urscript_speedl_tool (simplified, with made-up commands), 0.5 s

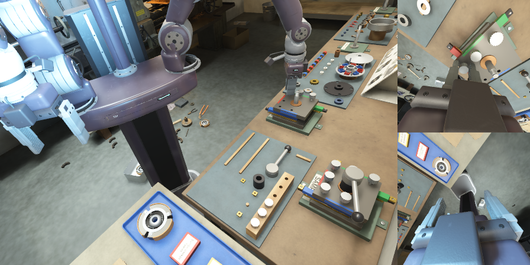R -350 283 340, 0 100 0, -99 0 -12, 94. L 273 512 748, -1 100 0, -15 0 -99, 26. Base. Camera 613, -11 67 74, 99 16 0

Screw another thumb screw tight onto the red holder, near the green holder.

right: speedl(in_tool([0.000, 0.000, 0.000, 0.00, 0.00, 0.00]), a=5)
right: rq_move(0)
left: speedl(in_tool([0.001, 0.002, 0.000, -0.01, -0.01, -1.09]), a=5)
left: rq_move(254)
set_base([0.000, 0.000, 0.000])
